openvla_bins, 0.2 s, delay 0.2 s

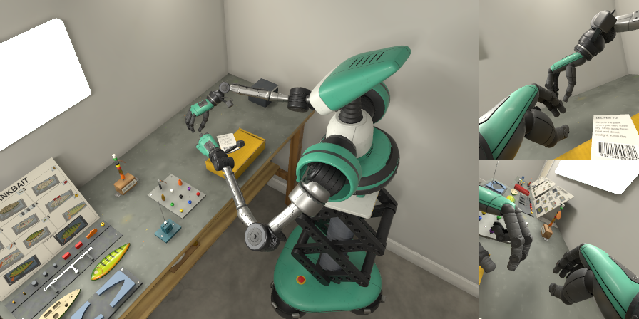R -192 -136 1660, -23 81 53, -86 10 -51, 19, tips 15 30 125, 21 64 126, 4 64 126, -13 64 122, -27 66 110. L -129 -72 1609, -7 1 100, 63 77 4, 21, tips 15 -28 124, 23 -64 125, 6 -65 125, -10 -40 66, -21 -39 60. Base. Camera 1230, -4 -68 -73

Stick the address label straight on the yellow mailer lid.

162 124 139 108 92 121 70 128 128 128 128 128 128 128 128 128 128 128 128 128 128 128 143 140 119 111 130 154 13 129 123 127 128 132 127 128 132 127 128 128 127 128 128 127 128 128 128
